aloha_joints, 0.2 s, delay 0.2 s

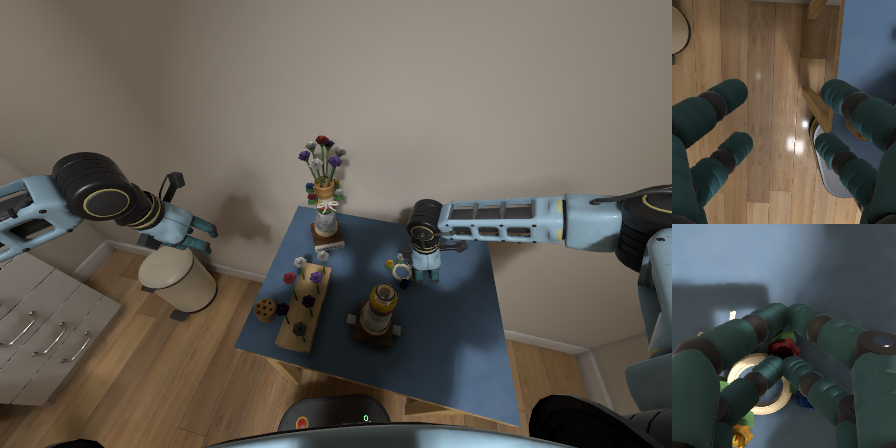R joints 87 47 -118 103 -106 74 68, 429 -267 48, -3 -25 -97, -99 12 0, 0, tips 19 -4 131, 19 8 131, -19 5 131, -19 -7 132. L joints 92 76 -94 125 79 -73 125, 454 267 221, 29 -8 -95, -27 -96 0, 41, tips 19 29 132, 19 -29 131, -19 -28 131, -19 28 131. Torso joints 754. Base. Camera 130 -5 648, 63 -5 -78, -7 -100 0
[1.610, 1.321, -1.648, 2.174, 1.378, -1.277, 2.185, 0.37, 0.019, 0.029, 0.132, 0.019, -0.029, 0.131, -0.019, -0.028, 0.131, -0.019, 0.028, 0.131, 1.512, 0.828, -2.066, 1.789, -1.850, 1.287, 1.182, 0.00, 0.019, -0.004, 0.131, 0.019, 0.008, 0.131, -0.019, 0.005, 0.131, -0.019, -0.007, 0.132, 0.754, 0.000, 0.000, 0.000]

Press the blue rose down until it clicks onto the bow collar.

[1.610, 1.324, -1.648, 2.179, 1.377, -1.277, 2.187, 0.36, 0.019, 0.028, 0.132, 0.019, -0.028, 0.131, -0.019, -0.028, 0.131, -0.019, 0.028, 0.131, 1.495, 0.765, -2.050, 1.836, -1.860, 1.322, 1.292, 0.00, 0.019, -0.002, 0.130, 0.019, 0.004, 0.129, -0.019, 0.000, 0.129, -0.019, 0.000, 0.129, 0.755, 0.000, 0.000, 0.000]
